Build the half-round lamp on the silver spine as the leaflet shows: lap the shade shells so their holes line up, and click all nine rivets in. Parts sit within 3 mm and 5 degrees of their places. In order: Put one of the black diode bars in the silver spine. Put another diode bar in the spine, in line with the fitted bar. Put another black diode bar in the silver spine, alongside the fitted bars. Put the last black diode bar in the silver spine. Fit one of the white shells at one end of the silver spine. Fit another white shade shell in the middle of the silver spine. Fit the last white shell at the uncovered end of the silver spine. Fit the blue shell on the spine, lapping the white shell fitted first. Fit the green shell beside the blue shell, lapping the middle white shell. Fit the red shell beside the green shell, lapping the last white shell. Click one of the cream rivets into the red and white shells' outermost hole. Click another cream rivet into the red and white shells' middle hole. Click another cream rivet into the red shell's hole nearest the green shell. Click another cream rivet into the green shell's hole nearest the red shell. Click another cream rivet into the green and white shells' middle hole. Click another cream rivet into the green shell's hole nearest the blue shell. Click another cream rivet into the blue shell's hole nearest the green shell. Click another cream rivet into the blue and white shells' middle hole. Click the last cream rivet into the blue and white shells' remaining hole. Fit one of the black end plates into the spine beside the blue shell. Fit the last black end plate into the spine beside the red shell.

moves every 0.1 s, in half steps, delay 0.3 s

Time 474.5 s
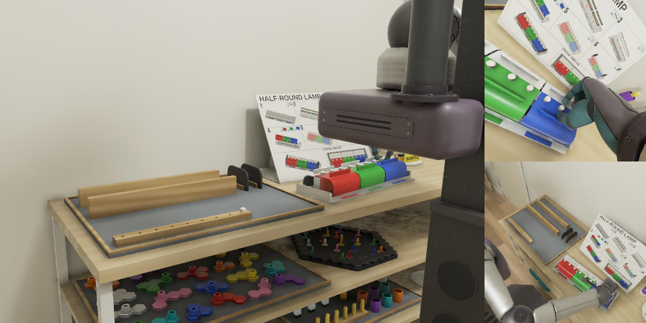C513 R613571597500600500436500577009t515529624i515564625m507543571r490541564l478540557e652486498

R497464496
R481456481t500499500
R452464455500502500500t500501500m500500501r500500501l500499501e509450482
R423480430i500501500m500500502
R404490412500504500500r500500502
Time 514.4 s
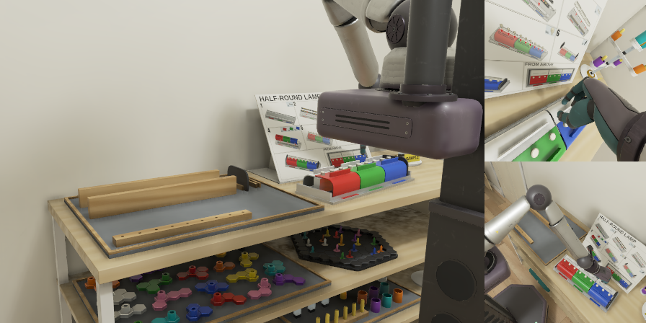C513 R595566597501600500522500598007t515531624i516562626m506543574r490540566l479539560e551449526

R397498464498428502500e475498486
R398500462498428502500
R398500462498428502500
R398498462498428500500
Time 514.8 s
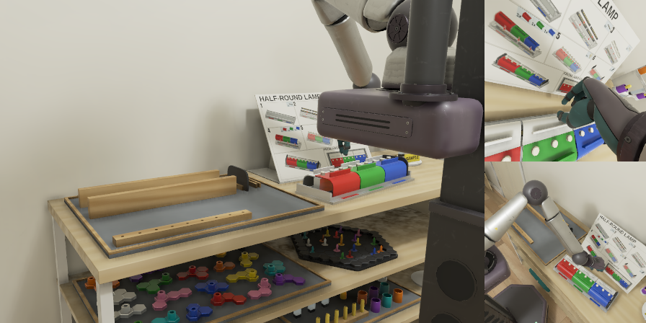C513 R577565591501600500477500597007t515531624i516562626m506543574r490540566l479539560e544448523

R399498464498428500500
R398498462498428500500
R398500462498430500500
R398500462500430500500
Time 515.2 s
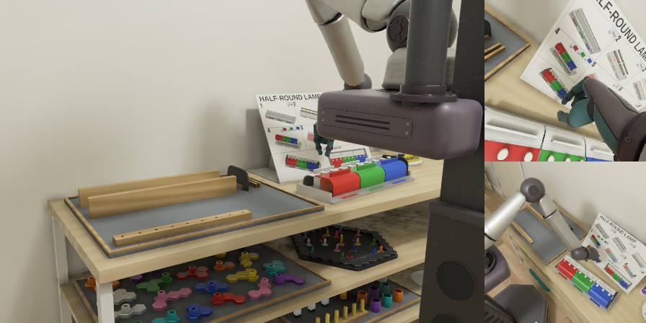C513 R560565585501600500440501580007t515531624i516562626m506543574r490540566l479539560e540448521

R399500464500430500500e465514486
R399498464500428500500
R398498462498428500500
R398498462498428500500
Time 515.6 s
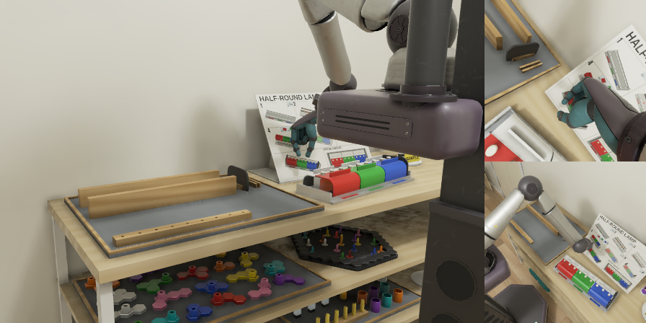C513 R543566580502600500414502551007t515531624i516562626m506543574r490540566l479539560e536449518

R398498462498428500500
R398498462500428498500
R399498464500430498500
R399498464500430500500
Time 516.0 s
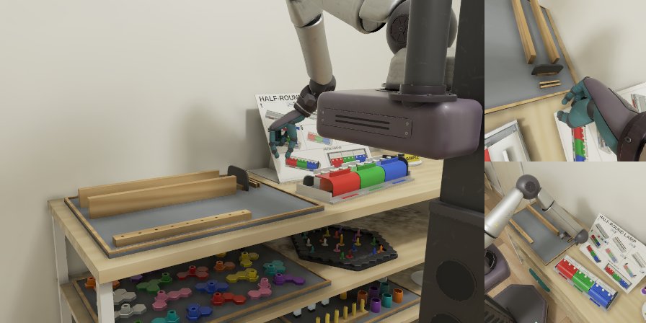C513 R527565574502600500401502513007t515531624i516562626m506543574r490540566l479539560e530452516

R401500464500432500500
R409500466500436500500
R429512473500448500500
R450522482500464500500
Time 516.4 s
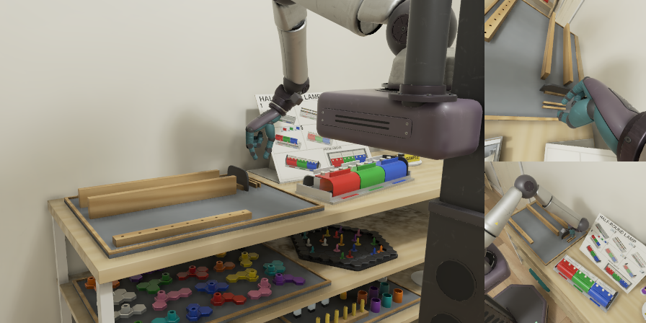C513 R512565569503600501402503478007t515531624i516562626m506543574r490540566l479539560e526455514

R474522488500480500500
R489512494500490500500
R497504496
hold
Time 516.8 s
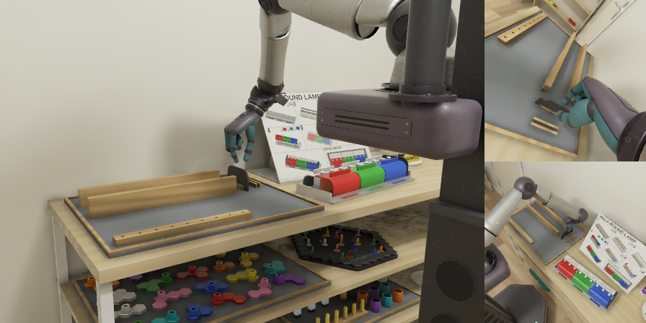C513 R498568565503600502415503448007t515531624i516562626m506543574r490540566l479539560e521461512

hold
hold
hold
hold
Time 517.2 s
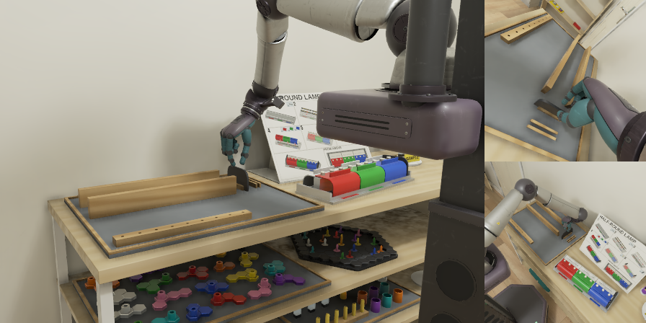C513 R497569564503600502416503446007t515531624i516562626m506543574r490540566l479539560e520462512

R504498501
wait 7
R502508500
R500518502
R500526502
R502526502
